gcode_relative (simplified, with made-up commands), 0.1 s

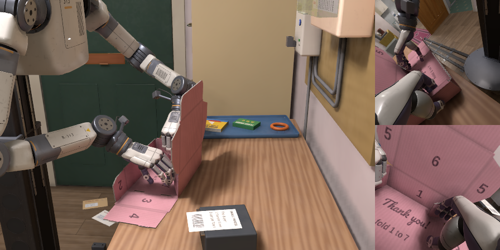R 372 -86 805, 29 14 -95, 95 -18 26, 50, tips 15 14 125, 21 79 125, 4 80 125, -12 80 122, -28 82 110. L 378 117 805, 3 6 -100, 29 96 7, 3, tips 17 -37 124, 21 -55 124, 5 -55 123, -12 -54 120, -27 -56 109. Base. Camera 565 -1086 1331, -10 94 -34, 99 10 -2

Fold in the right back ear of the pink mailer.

T1 G91 G1 X-8.4 Y-15.8 Z2.9 A1.6 B2.1 C2.3 S50.8
T1 M100 (index) -0.1 1.1 0.0
T2 G91 G1 X0.0 Y0.0 Z0.0 A0.0 B0.0 C0.0 S0.0
